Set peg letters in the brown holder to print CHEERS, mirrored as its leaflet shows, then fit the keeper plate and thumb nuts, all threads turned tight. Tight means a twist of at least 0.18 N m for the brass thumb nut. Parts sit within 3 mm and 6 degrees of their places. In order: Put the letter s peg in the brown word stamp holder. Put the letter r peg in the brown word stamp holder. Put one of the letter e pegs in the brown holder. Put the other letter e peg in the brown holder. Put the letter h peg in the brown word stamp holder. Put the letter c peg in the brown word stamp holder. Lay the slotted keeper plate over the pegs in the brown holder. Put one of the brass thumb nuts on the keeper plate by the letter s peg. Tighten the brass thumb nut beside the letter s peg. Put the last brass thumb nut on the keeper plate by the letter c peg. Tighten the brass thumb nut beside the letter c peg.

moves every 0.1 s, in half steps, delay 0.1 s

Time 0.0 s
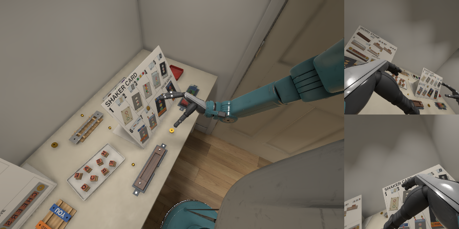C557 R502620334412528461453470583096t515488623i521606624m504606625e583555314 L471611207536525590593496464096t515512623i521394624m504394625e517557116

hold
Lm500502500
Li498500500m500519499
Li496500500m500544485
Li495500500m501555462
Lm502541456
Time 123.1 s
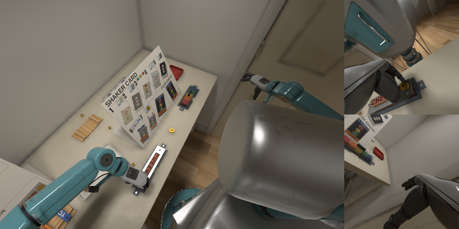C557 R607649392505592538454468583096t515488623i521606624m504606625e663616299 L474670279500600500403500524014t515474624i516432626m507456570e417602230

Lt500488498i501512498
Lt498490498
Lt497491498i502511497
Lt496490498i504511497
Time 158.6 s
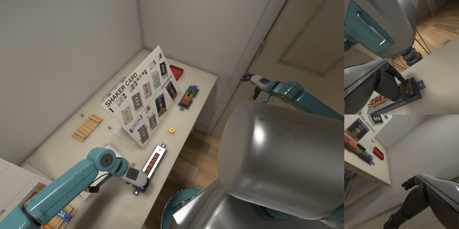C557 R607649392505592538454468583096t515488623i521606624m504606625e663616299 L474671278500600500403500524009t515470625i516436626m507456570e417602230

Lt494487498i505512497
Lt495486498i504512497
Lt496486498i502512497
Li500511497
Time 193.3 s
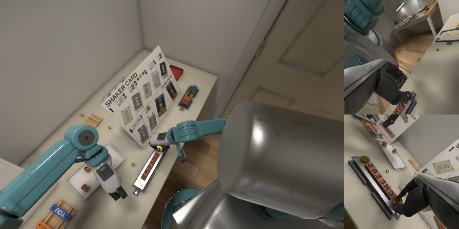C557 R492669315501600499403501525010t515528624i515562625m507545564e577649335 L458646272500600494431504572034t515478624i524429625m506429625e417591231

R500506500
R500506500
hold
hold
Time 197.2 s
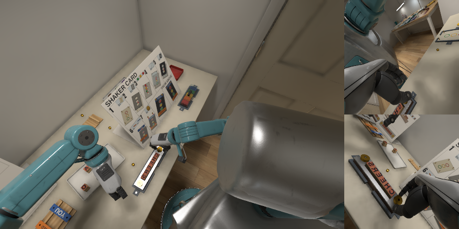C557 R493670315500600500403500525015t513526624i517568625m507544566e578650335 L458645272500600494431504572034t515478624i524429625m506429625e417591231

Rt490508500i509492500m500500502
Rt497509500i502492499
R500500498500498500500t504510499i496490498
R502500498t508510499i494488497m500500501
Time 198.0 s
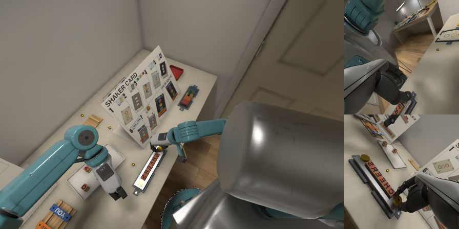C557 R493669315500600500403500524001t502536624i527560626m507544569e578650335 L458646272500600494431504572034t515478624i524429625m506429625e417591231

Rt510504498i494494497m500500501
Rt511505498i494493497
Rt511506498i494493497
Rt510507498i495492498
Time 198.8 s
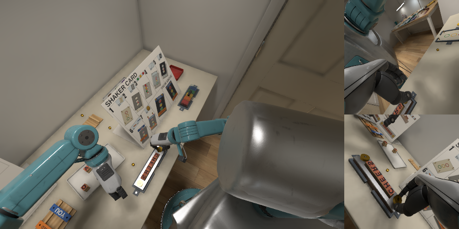C557 R493670315500600500403500524009t514530624i515565626m507544570e579650335 L458645272500600494431504572034t515478624i524429625m506429625e417591231

Rt496497500i504503500
Rt490501500i510499500
Rt486505500i514495500
Rt488507500i512493500
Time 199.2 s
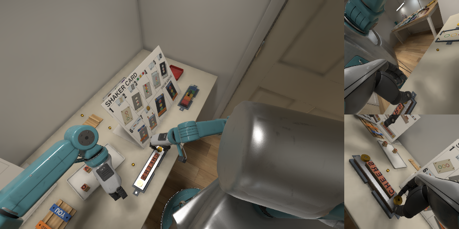C557 R493670315500600500403500524016t510526624i520568626m507544570e578650335 L458645272500600494431504572034t515478624i524429625m506429625e417591231

Rt494508499i505492499
Rt502509499i498491498
Rt507510499i494489497
Rt509507500i495492498
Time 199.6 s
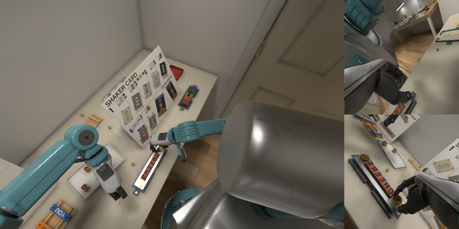C557 R493670315500600500403500524003t500534624i530560625m507544570e578650335 L458646272500600494431504572034t515478624i524429625m506429625e417591231

hold
Rt508504500i495493498
Rt509504499i495494497
Rt510503498i494494497
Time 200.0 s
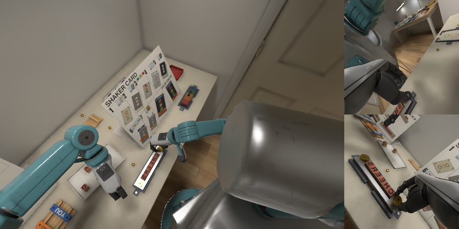C557 R492669315500600500403500524001t502536624i527560626m507544570e578650335 L458646272500600494431504572034t515478624i524429625m506429625e417591231

Rt511504498i494493497
Rt511505498i494493497
Rt511506498i495492497
Ri496492498
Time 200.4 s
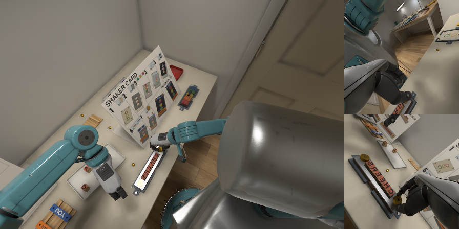C557 R492670315500600500403500524007t508532624i520563625m507544570e578650335 L458646272500600494431504572034t515478624i524429625m506429625e417591231

Rt505499500i497500500
Rt503496500i498503500
Rt503495500i500504500
Rt499496500i502503500
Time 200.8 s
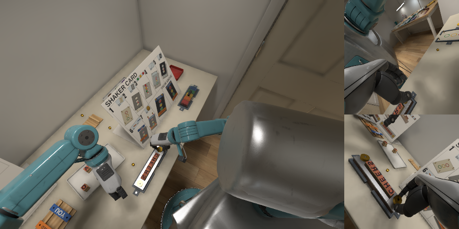C557 R493670315500600500403500524011t513529624i515566626m507544570e578650335 L458645272500600494431504572034t515478624i524429625m506429625e417591231

Rt493499500i508501500
Rt487503500i512497500
Rt486507500i513493500
Rt491508500i508492500
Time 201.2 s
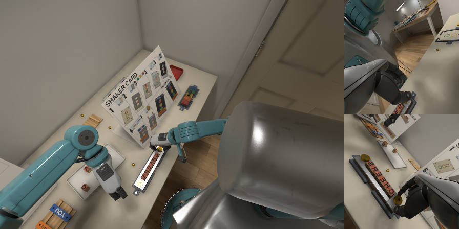C557 R493670315500600500403500524015t508526624i523568626m507544570e578650335 L458645272500600494431504572034t515478624i524429625m506429625e417591231

Rt499509500i501492499
Rt506510499i496490497
Rt508510499i494489497
Rt507505500i495492498
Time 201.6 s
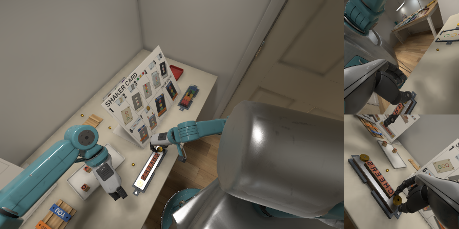C557 R492670315500600500403500524001t501536624i529560625m507544570e578650335 L458646272500600494431504572034t515478624i524429625m506429625e417591231

Rt508503500i495493498
Rt509503499i495493497
Rt510503499i495494497
Rt510504498i494494497
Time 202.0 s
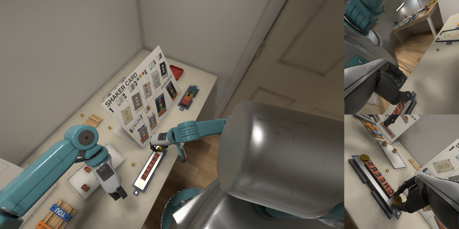C557 R492670315500600500403500524002t503536624i526561626m507544570e578650335 L458646272500600494431504572034t515478624i524429625m506429625e417591231

Rt511505498i494493497
Rt511506498i494492497
Rt510507498i495492497
Rt509508498
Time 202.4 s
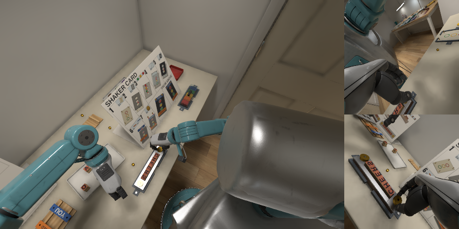C557 R493670315500600500403500524007t509532624i519563625m507544570e578650335 L458646272500600494431504572034t515478624i524429625m506429625e417591231

Rt504497500i498502500
Rt503495500i500505500
Rt502495500
Rt496497500i506502500
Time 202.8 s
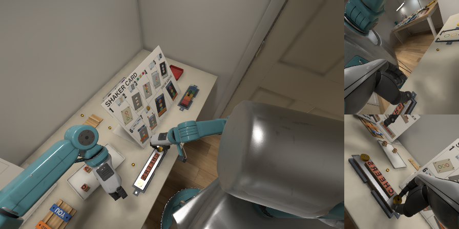C557 R493670315500600500403500524012t514528624i515566625m507544570e578650335 L458645272500600494431504572034t515478624i524429625m506429625e417591231

Rt489501500i511498500
Rt486506500i514494500
Rt489508500i510493500
Rt496508500i504492500
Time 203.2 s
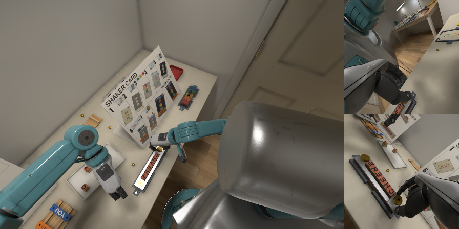C557 R493670315500600500403500524013t505527624i526566625m507544570e578650335 L458645272500600494431504572034t515478624i524429625m506429625e417591231

Rt503509499i497491498
Rt507510499i494489498
Rt508506500i495492498
Ri495493498
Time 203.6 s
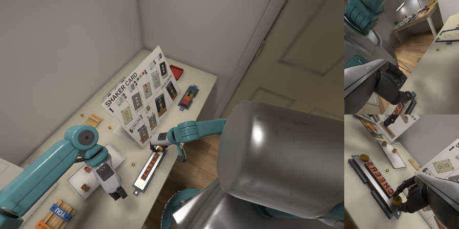C557 R492670315500600500403500524000t502537624i529560625m507544570e578650335 L458646272500600494431504572034t515478624i524429625m506429625e417591231

Rt508503499
Rt509503499i494493497
Rt510503499i494493497
Rt511504498i494493497
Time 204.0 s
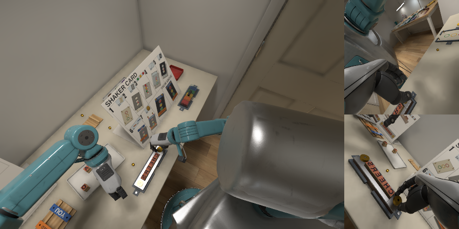C557 R492669315500600500403500524003t504535624i526561626m507544570e578650335 L458646272500600494431504572034t515478624i524429625m506429625e417591231

Rt511505498i494492497
Rt510507498i495492497
Rt509508498
Rt504499500i498500500
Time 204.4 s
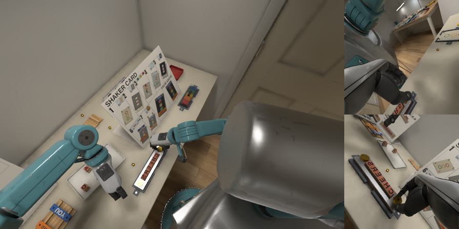C557 R493670315500600500403500524008t511531624i518564626m507544570e578650335 L458646272500600494431504572034t515478624i524429625m506429625e417591231

Rt503496500i499503500
Rt501495500i499504500
Rt497496500i503503500
Rt491500500i509500500
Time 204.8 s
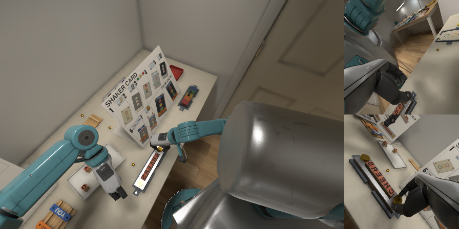C557 R493670315500600500403500524013t515527624i515567626m507544570e578650335 L458645272500600494431504572034t515478624i524429625m506429625e417591231

Rt486504500i513496500
Rt487507500i513493500
Rt493508499i506493499
Rt501509499i499492498
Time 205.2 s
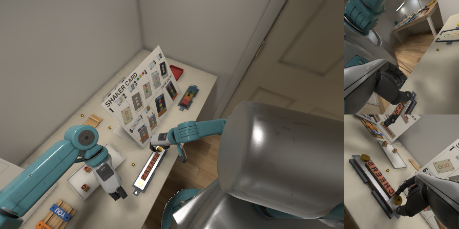C557 R493670315500600500403500524011t502529624i529565626m507544570e578650335 L458645272500600494431504572034t515478624i524429625m506429625e417591231

Rt507510499i495489497
Rt508509499i495490498
Rt507504500i496493499
Rt507503500i495494498
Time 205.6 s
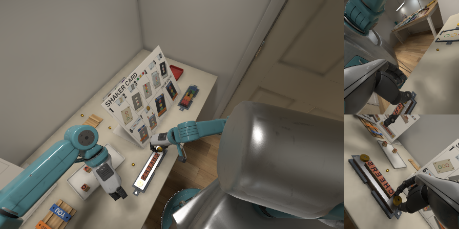C557 R492670315500600500403500524000t503537624i529559625m507544570e578650335 L458646272500600494431504572034t515478624i524429625m506429625e417591231

Rt508503499i494494497
Rt509503499i494494497
Rt510504498i494494497
Rt510505498i494493497
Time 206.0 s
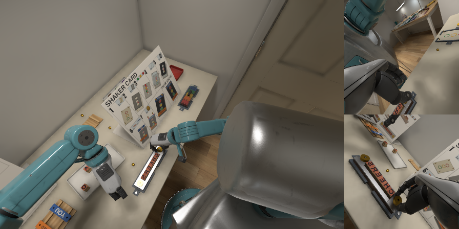C557 R492670315500600500403500524004t505534624i524562626m507544570e578650335 L458646272500600494431504572034t515478624i524429625m506429625e417591231

Rt510506498i494492497
Rt509508498
hold
Rt503497500i499502500
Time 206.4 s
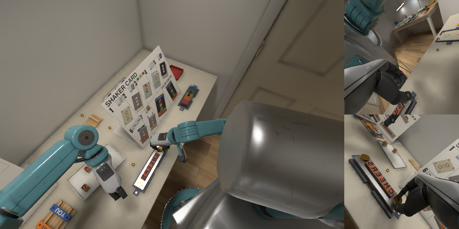C557 R493670315500600500403500524009t512530624i516564625m507544570e578650335 L458646272500600494431504572034t515478624i524429625m506429625e417591231

Rt502495500i499505500
Rt500495500i501504500
Rt493498500i506502500
Rt488503500i512498500
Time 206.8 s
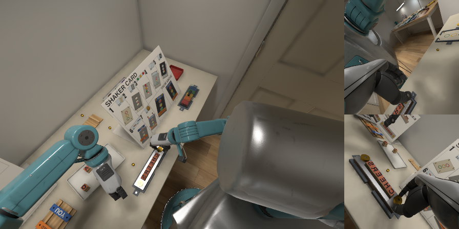C557 R493670315500600500403500524015t515526624i515568625m507544570e578650335 L458645272500600494431504572034t515478624i524429625m506429625e417591231

Rt486507500i514494500
Rt490508500i509493500
Rt497508499i502492499
Rt504509499i496490498
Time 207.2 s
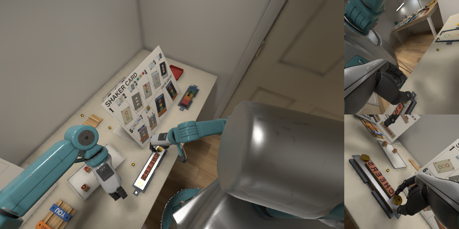C557 R493670315500600500403500524008t500531624i530564626m507544570e578650335 L458645272500600494431504572034t515478624i524429625m506429625e417591231

Rt508510499i494489498
Rt508505500i495493498
Rt508504500
Ri496494497
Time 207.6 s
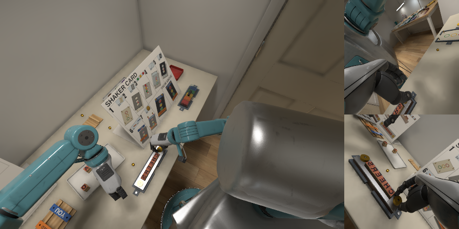C557 R492669315500600500403500524000t502537624i527559626m507544570e578650335 L458645272500600494431504572034t515478624i524429625m506429625e417591231

Rt509503499i495494498
Rt510504498i494494497
Rt511504498i494494497
Rt511506498i494493497
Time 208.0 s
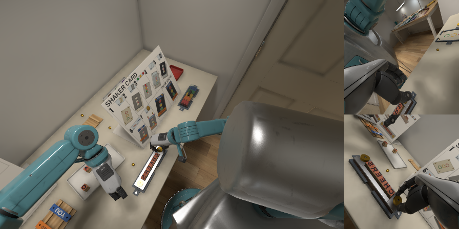C557 R493670315500600500403500524004t505534624i524562626m507544570e578650335 L458646272500600494431504572034t515478624i524429625m506429625e417591231

Rt510507498i495492498
Rt509508498
Rt505499500i498501500
Rt503496500i499504500
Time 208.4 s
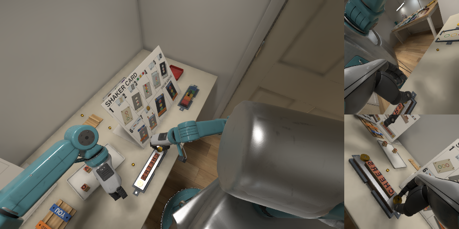C557 R493670315500600500403500524009t513530624i516564626m507544570e578650335 L458645272500600494431504572034t515478624i524429625m506429625e417591231

Rt501495500i500504500
Rt496497500i504503500
Rt490501500i510499500
Rt486505500i513495500
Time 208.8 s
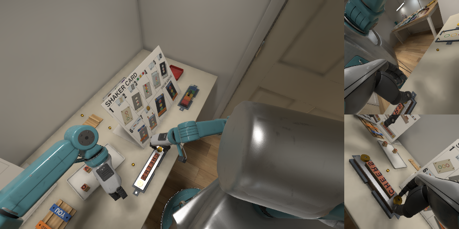C557 R493670315500600500403500524015t514526624i516568626m507544570e578650335 L458645271500600494431504572034t515478624i524429625m506429625e417591231

Rt488507499i512493499
Rt494508499i505493499
Rt502509499i498492498
Rt507510499i494489498
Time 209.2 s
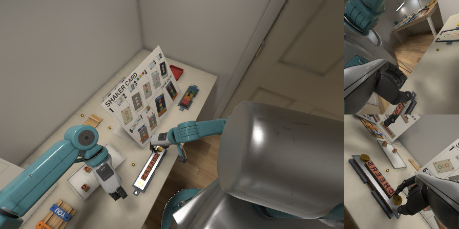C557 R493670315500600500403500524006t499532624i531563625m507544570e578650335 L458646272500600494431504572034t515478624i524429625m506429625e417591231

Rt509506500
Ri496493498
Rt508504500i496494498
Rt509504499i495494497
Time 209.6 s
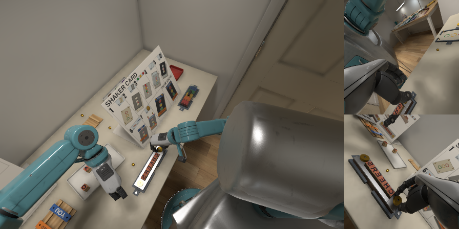C557 R492669315500600500403500524001t503536624i528560626m507544570e578650335 L458645272500600494431504572034t515478624i524429625m506429625e417591231

Rt510504498i494494497
Rt511505498i494494497
Rt511506498i494493497
Rt510506498i494492497
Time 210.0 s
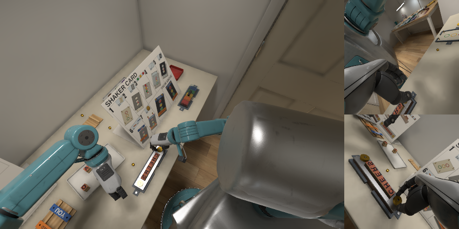C557 R492670315500600500403500524006t506533624i523563625m507544570e578650335 L458646272500600494431504572034t515478624i524429625m506429625e417591231

Rt509507498
Rt505499500i497500500
Rt503497500i499503500
Rt503495500i500505500
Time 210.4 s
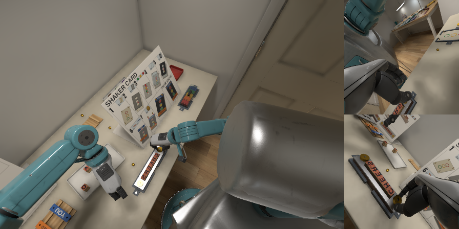C557 R493670315500600500403500524009t513530624i515564625m507544570e578650335 L458646272500600494431504572034t515478624i524429625m506429625e417591231

R500502498t499496500i502503500
Rt493499500i508501500
Rt487503500i513496500
Rt486507500i513493500
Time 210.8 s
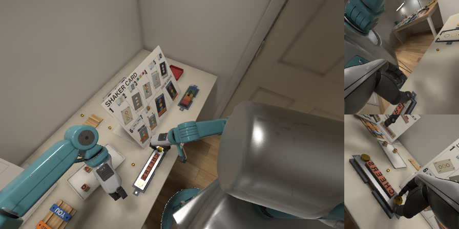C557 R493670315500600500403500524016t512526624i518568625m507544570e578650335 L458645272500600494431504572034t515478624i524429625m506429625e417591231

Rt491508500i507493500
Rt499509500i500492499
Rt506510499i496490498
Rt508510499i495489498
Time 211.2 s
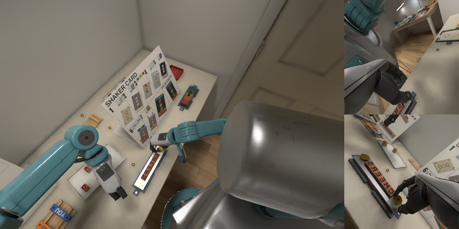C557 R493670315500600500403500524004t499533624i530562625m507544570e578650335 L458646272500600494431504572034t515478624i524429625m506429625e417591231

Rt508505499i496492498
Ri495493498
Rt509503499i495493497
Rt510503499i494494497
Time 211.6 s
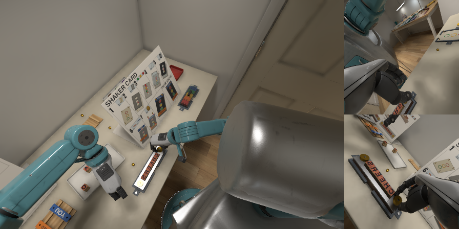C557 R492670315500600500403500524001t502536624i528560626m507544570e578650335 L458646272500600494431504572034t515478624i524429625m506429625e417591231

Rt511504499i494494497
Rt511505498i494493497
Rt510506498i494492497
Rt510507498i495492497
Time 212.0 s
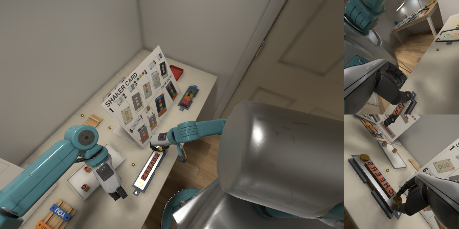C557 R492670315500600500403500524006t507532624i521563626m507544570e579650335 L458646272500600494431504572034t515478624i524429625m506429625e417591231

Rt509508498
Rt504498500i498502500
Rt503495500i500504500
Rt501495500i501504500
